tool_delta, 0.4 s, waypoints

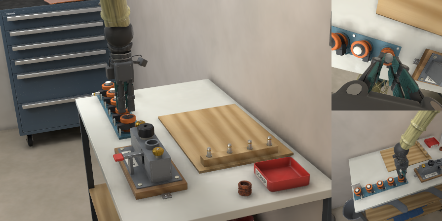R -160 590 1518, 0 100 0, 28 0 -96, 20. Camera 686, -2 38 93, 100 6 0

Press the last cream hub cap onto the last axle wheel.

R490500511500500499480
